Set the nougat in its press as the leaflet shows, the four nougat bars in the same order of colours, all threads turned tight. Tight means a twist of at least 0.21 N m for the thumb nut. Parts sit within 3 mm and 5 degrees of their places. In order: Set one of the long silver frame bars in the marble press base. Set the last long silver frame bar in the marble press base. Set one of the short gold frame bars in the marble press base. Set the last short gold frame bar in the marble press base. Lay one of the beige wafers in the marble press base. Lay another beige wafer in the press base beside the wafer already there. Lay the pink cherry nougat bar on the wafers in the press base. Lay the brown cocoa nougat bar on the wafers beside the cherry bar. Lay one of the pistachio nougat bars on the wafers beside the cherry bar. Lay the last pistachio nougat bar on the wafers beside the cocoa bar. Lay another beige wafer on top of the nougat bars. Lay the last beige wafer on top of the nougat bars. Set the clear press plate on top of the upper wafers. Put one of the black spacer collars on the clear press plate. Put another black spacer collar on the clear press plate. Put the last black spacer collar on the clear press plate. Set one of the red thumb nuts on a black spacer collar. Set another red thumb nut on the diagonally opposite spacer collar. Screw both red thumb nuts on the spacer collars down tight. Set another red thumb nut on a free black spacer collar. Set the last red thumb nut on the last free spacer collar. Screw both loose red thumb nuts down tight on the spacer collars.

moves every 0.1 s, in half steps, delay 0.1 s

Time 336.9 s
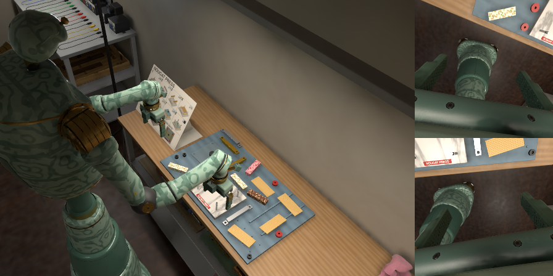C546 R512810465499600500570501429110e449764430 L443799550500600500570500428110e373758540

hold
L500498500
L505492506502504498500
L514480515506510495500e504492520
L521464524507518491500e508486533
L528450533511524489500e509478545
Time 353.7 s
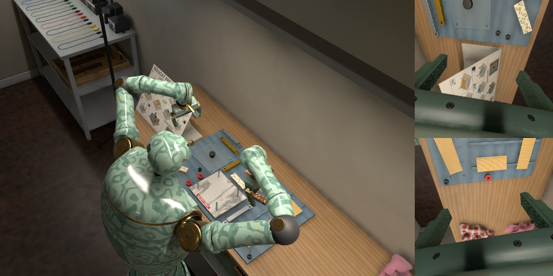C546 R557806468526597499565483574110e559753398 L479806572507596525410517459110e409766584

R498522498e502530500 L498524500e504532504
R498510498 L498510498e502518502
hold
hold
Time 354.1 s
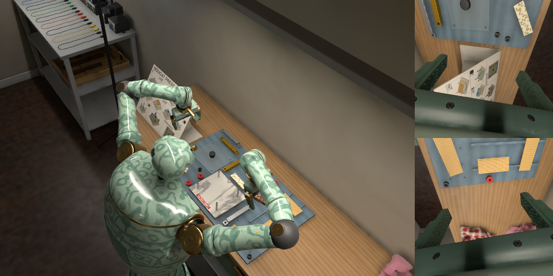C546 R556810468526597499565483574110e560759398 L479810572507596525410517459110e410773585

hold
hold
hold
R494516505498488502460 L513508509498498500460
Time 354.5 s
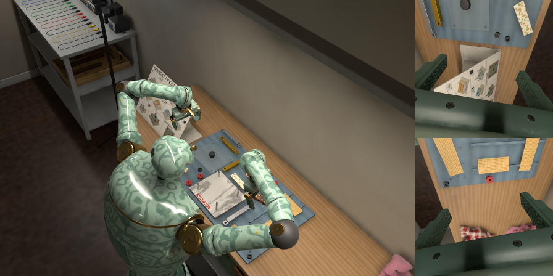C546 R556810468526597499565483574110e560759398 L479810572507596525410517459110e410773585

R487538513494474505460 L532518521498498498460
R481570526489454509460 L561536542494496499460
R472596539485436514462 L581552557492492497472
R467614544486424518500 L594564566492492497500
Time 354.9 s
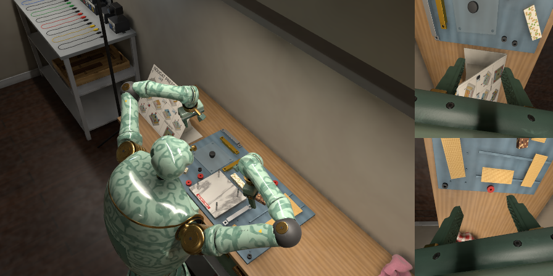C546 R554818471523597499551488585070e563763402 L486814577507597523411517457058e415775587

R465618544488418517500 L596566568491492495500
R463620544490416517500 L596568568491492495500
R461618547494418517500 L594570566491492495500
R463616544496420517500 L592576566492492497500
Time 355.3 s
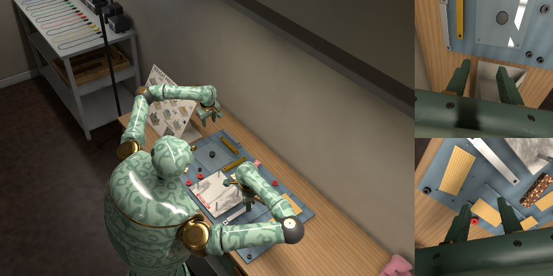C546 R546845481510600499489502599043e572782415 L508829593507598516415514450042e430783589

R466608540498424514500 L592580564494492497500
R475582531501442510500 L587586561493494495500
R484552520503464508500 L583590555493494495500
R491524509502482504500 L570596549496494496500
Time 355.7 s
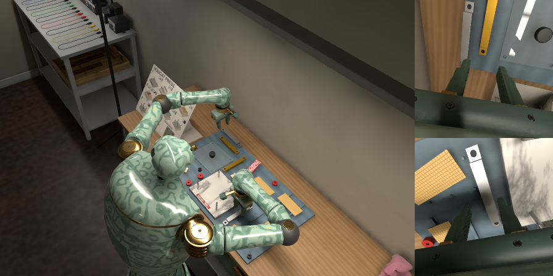C546 R540865489500600500445501583043e573803425 L526847606508599509418512444042e449793587

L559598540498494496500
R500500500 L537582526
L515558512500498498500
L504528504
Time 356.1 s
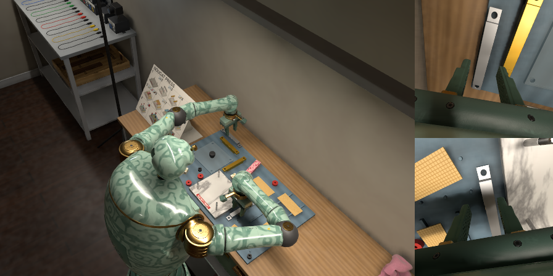C546 R539867490499600500441499580043e573806426 L537866613508599507420511441042e466805579

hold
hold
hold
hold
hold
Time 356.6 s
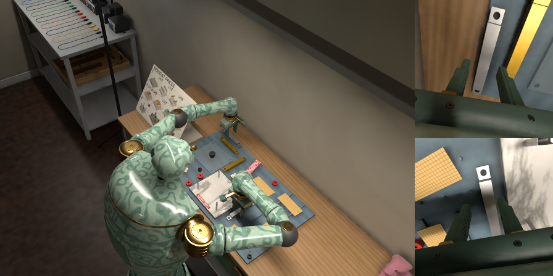C546 R539867490499600500441499581043e573806425 L537868614509599507420511441042e467807578

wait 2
R509500513500500500485 L500516500
R521506528498502500500 L500534500
R524522532 L500540500
R519536524 L500530502500500498469
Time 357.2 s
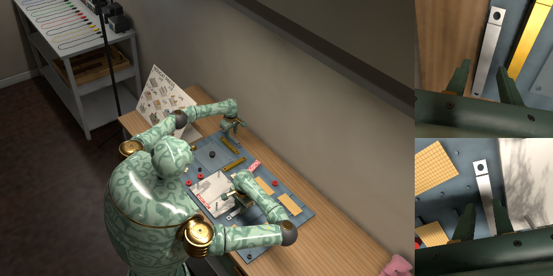C546 R541867492499600500441500581028e573806427 L537871614509599507420511441042e468809577

R509534511 L500514498
R502524504 L500504498
R500514500
R500506500
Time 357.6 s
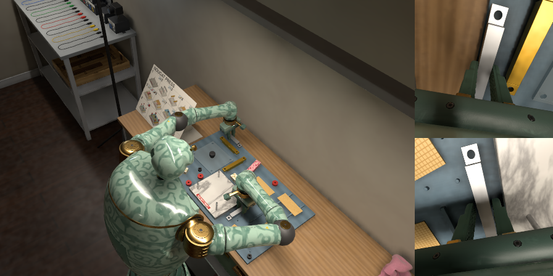C546 R544874496499600499441500581028e572811430 L537875614510599507420512441019e468811576

hold
R500498500500500500484
hold
hold
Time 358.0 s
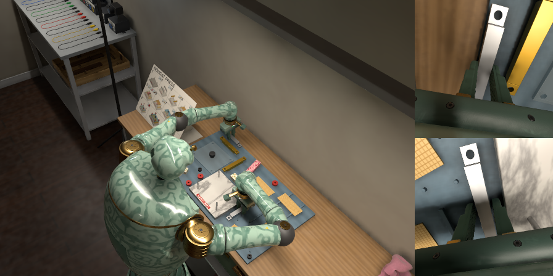C546 R544875496499600499441500581023e572812430 L537875614510599507420512441019e468811576

hold
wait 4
R500480500
R498456504500504500500
R494422515500520500500
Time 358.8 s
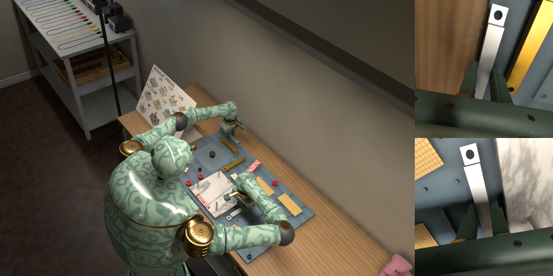C546 R544874496499600499441500581020e572811429 L537875614510599507420512441019e468811576

R487398528500540500500
R481400544500562498500
R474422559500580500500
R471448564500588500500
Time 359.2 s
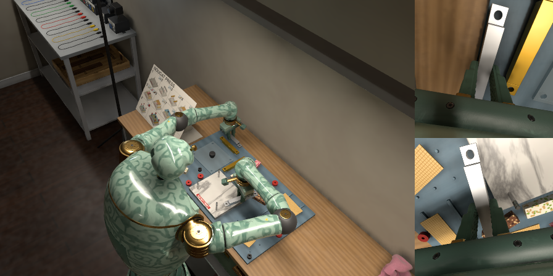C546 R541855501500600500466500594020e571796435 L537875614510599507420512441019e468811576

R471466566500590500500
R471480564500590500500
R471492564502590500500
R473506561502588500500
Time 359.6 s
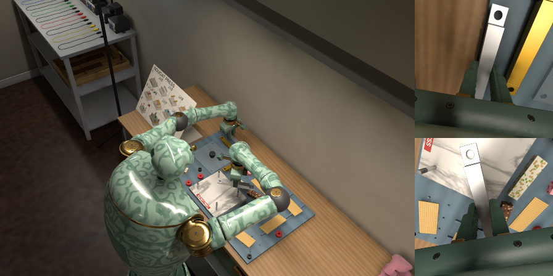C546 R535847515499600499530501595020e564783449 L537875614509599507420512441019e468811576

R474518557502582500500
R480526540502560500500 L500502500500500500500
R488530523500534500500
R497522508500514500500
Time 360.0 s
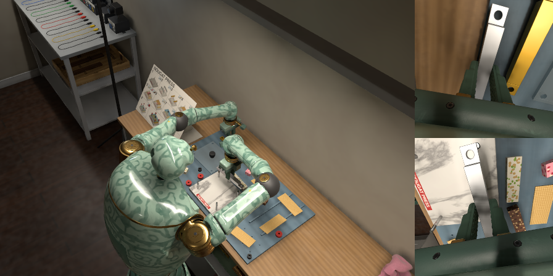C546 R529851526499600500576501565020e557780461 L537875614509599507420512441019e469811576

hold
hold
hold
R498502500
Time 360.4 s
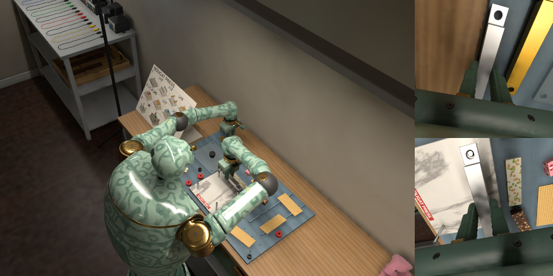C546 R529853527499600500580501560020e556781462 L537875614509599507420512441019e469811576

R498506500
R498510500
R498510498
hold
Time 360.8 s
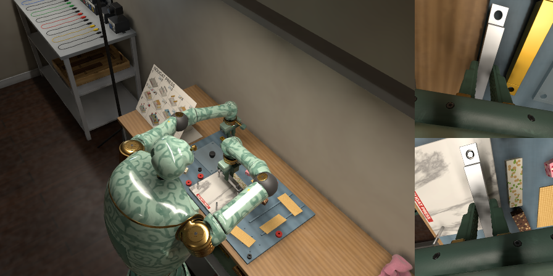C546 R529855527500600500580501560020e556782462 L537875614509599507420511441019e469811576

hold
hold
R500514500
R500532500
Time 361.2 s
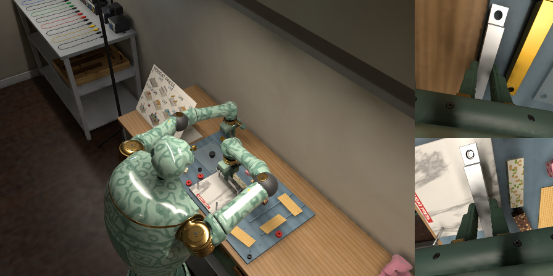C546 R529856527499600500580501560020e556783462 L537875614509599507420511441019e469811576

R500546500
R500550500
R500542502
R502530502
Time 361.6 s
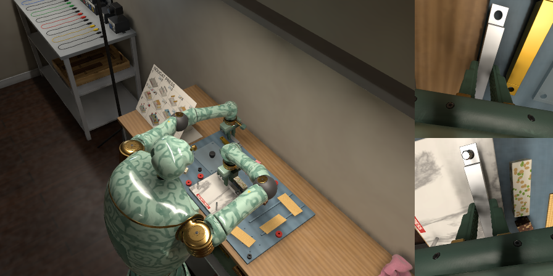C546 R529866527499600499580501560020e556788464 L537875614509599507420511441019e469811576

R502516502
R502510502502500500513
hold
hold
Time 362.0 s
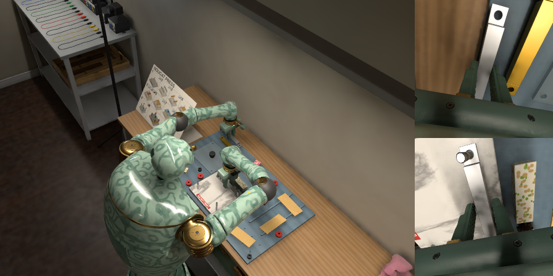C546 R529869528499600500580501560033e556792464 L537875614509599507420512441019e469811576

hold
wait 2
R500478498 L500484498e493484507
R502456498500502500510 L497462490
R507438493500508500500 L487438459
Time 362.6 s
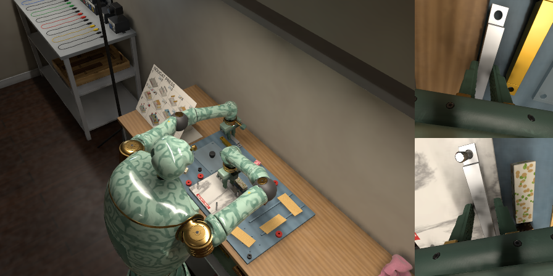C546 R529868528499600500580500560033e557791464 L537874614509599507420512441019e468810577

R518432484500520500500 L476430424498500502500
R546440463500548500500 L465436397
R574456444498576500500 L461446382496500504500
R589478432498590502500 L458458376496500504500
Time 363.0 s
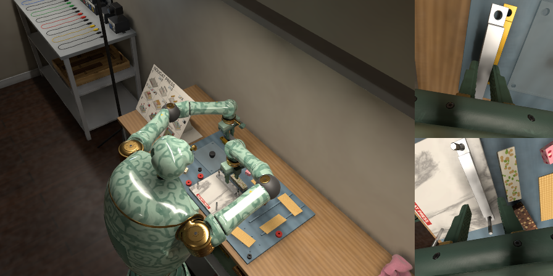C546 R534855524500600500589500545043e559781458 L533862600509599507420511441019e457802584

R591496432500592500500e524464427 L458466372495500507500e475462509
R584522436500586500500 L458470372e484464504
R571542446498574500500 L457474370496500504500e496466498
R544552465498548500500 L457478370496500504500e507466493
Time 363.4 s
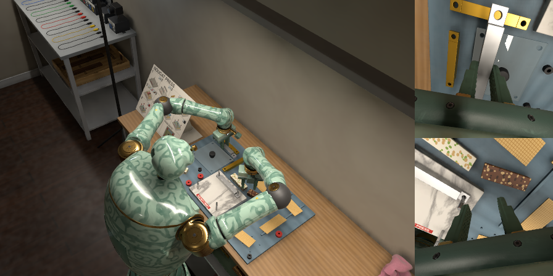C546 R553854511499600501598501481043e564775443 L525854574506600505420508441019e450794586

R518548484500520498500 L458482372494500505500
R504530496 L455484370494502505500
R500510498500500500500 L455486368496502504500
L457490366496500504500
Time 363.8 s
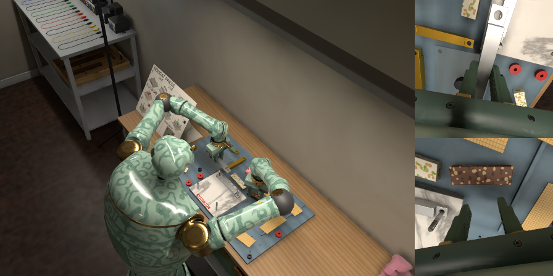C546 R559864506499600500592501460043e567778440 L516851547504600503420505441019e453788585

L459496368496500504500
L460502374496500504500
L463508385496500504500
L473514416
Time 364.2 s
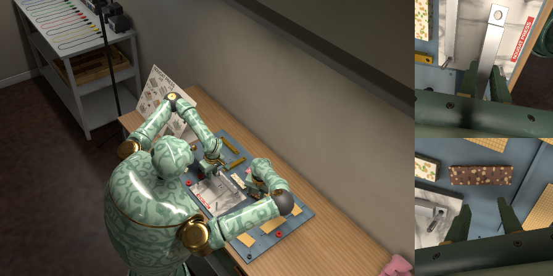C546 R559864506499600500592501460043e567778440 L508850520501600501420502441019e465782577

L484518449
L494514479
L497504494498500500500
hold
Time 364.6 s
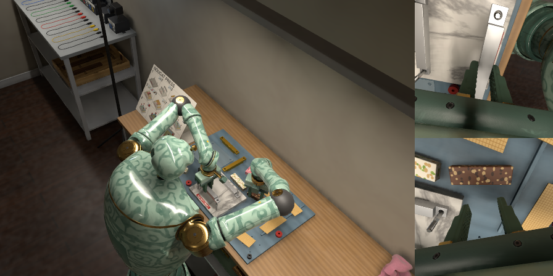C546 R559864506499600500592501460043e567778440 L504853508500600500420500440019e472781571

hold
L500498498
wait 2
L500500498
hold
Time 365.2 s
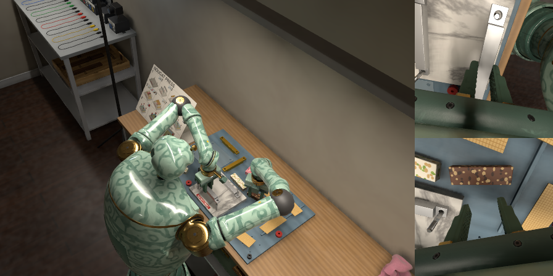C546 R559864506499600500592501460043e567778440 L504853508500600500420499440019e472782572

hold
hold
L498502500
L496508500
L496512500
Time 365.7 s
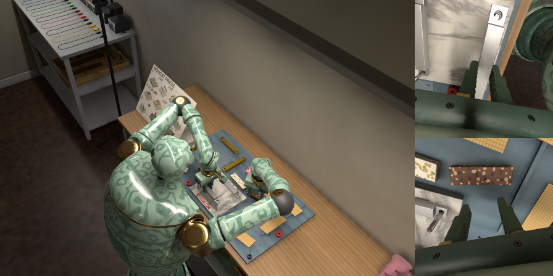C546 R559864506499600500592501460043e567778440 L504854508500600500420499440019e472782571

L498510500
L500506500
hold
hold
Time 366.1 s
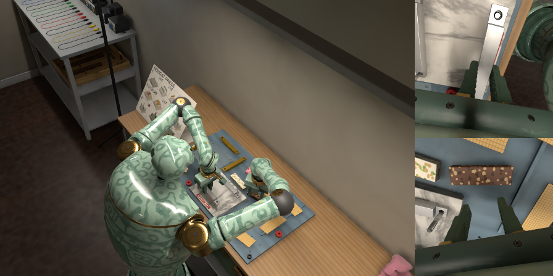C546 R559864506499600500592501460043e567778440 L504856508500600500420499440019e473784572

hold
L498514498
L498532498
L498546500
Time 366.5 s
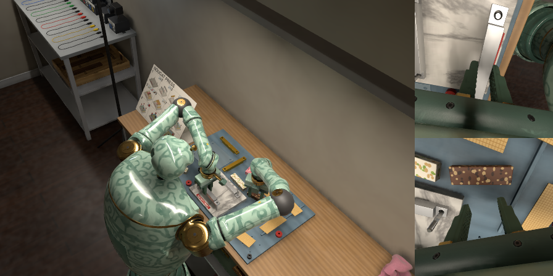C546 R559864506499600500592501460043e567778440 L503859508500600500420499440019e473785572

L498548500
L496540498
L496530496
L496518496
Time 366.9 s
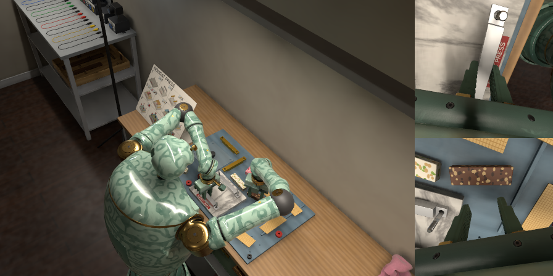C546 R559864506499600500592501460043e567778440 L503868508500600500420500441019e475792572

L496510496500500500512
hold
L498502498
hold
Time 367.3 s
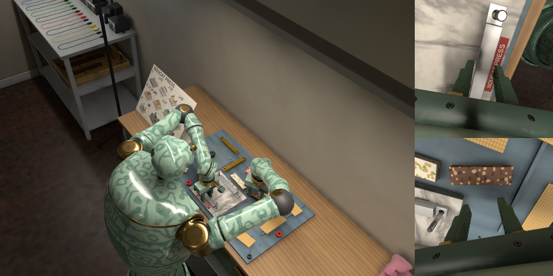C546 R559864506499600500592501460043e567778440 L503870508500600500419500441031e475794572

hold
hold
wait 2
L500478500
L500454502500500500510
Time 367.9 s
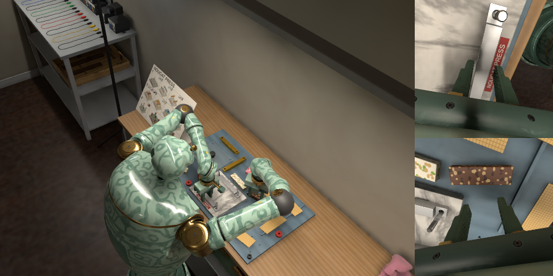C546 R559864506499600500592501460043e567778440 L503870508500600500420500441031e475794571

L501430510
R496500502 L503416526e466448518
R492500517502504498500 L508410557
R486500538504510496500 L514412591
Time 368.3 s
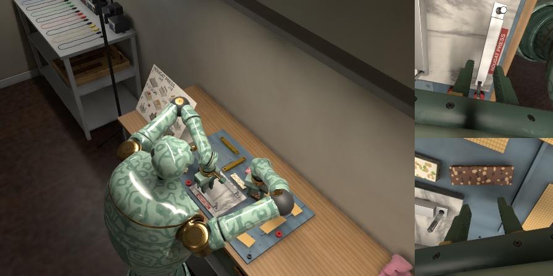C546 R559864506499600500592501460043e567779441 L504855512500600500419500441031e471784573

R478500571505518491500 L518418611
R467504598507526491500 L519430619
R461506617511530489500 L522440624
R457506623513530489500 L522446628
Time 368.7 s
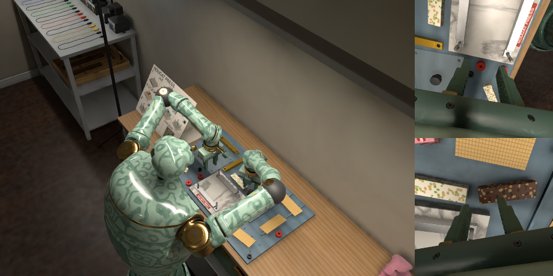C546 R553864523505600504585498447043e561779453 L507838535500600499420500441041e454778581

R456506626515532488500e424518599 L521456633
R456504626515532488500e422536591 L521466637
R459502621515530490500e426560579 L523480638502502500500
R462504613515528492500e423574571 L525494638
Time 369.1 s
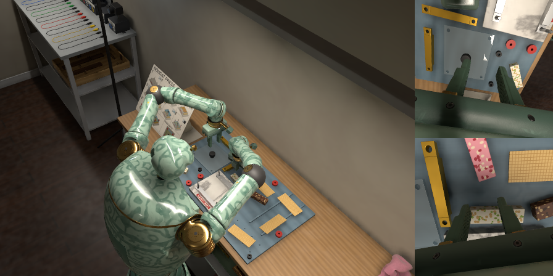C546 R544866549514598510570497429043e546784473 L512830563500600499419499441041e444778585

R471504584513522493500e433558552 L523516636
R480502555510514495500e449540534 L521538633
R491498527506506497500 L519570615
L516596595
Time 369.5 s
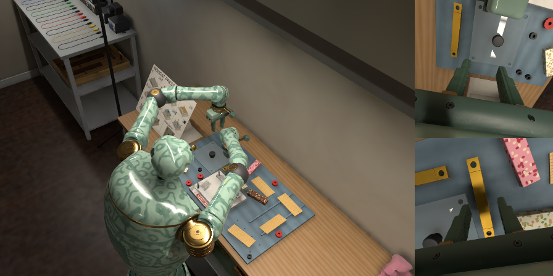C546 R539866564519597515560500420043e532797485 L517834590500600499419499442041e444784587

L511616565
L506620540
L502598520
L499568508
